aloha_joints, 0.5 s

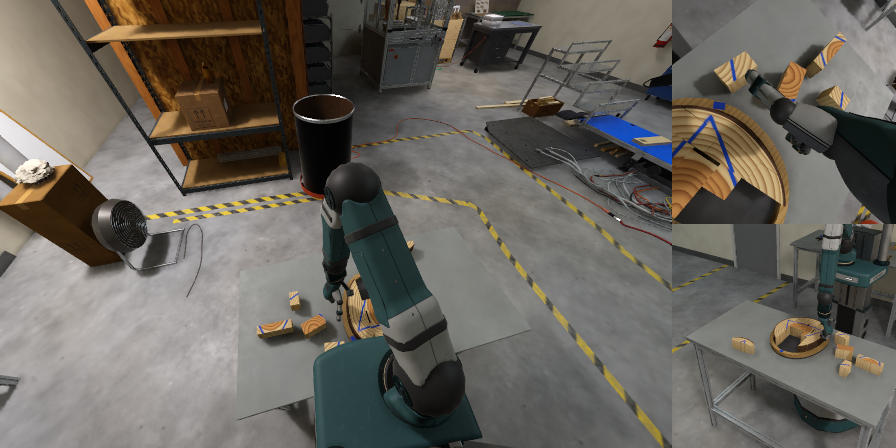R joints -20 49 126 6 -74, 378 85 123, 4 -60 -80, -6 80 -60, 0, tips 109 56 58, 22 52 77, 5 52 79. Torso joints 847. Base. Camera 17 163 976, 65 -8 -76, -12 -99 0
[-0.348, 0.850, 2.192, 0.101, -1.293, 0.00, 0.109, 0.056, 0.058, 0.022, 0.052, 0.077, 0.005, 0.052, 0.079, 0.847, 0.000, 0.000, 0.000]

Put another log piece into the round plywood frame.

[-0.412, 0.876, 2.168, 0.100, -1.286, 0.00, 0.108, 0.056, 0.058, 0.022, 0.053, 0.077, 0.005, 0.053, 0.080, 0.847, 0.000, 0.000, 0.000]
